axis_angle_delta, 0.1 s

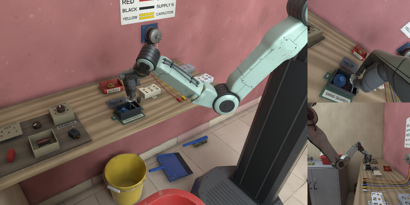R 501 -411 97, -1 -3 -100, -13 -99 3, 3, tips 20 40 149, 21 72 151, 8 54 76, -13 52 67. Base. Camera 913 326 651, -48 -66 -57, -82 57 3

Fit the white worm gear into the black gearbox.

position: 0.0 0.0 -0.5; rotation: -0.60 -0.80 0.06 0.1; gripper: 0.0; thumb: 0.1 1.2 -0.4; index: 0.2 -1.3 -0.5; middle: 0.0 -0.1 0.1; ring: 0.0 0.0 0.0
base: 0.0 0.0 0.0
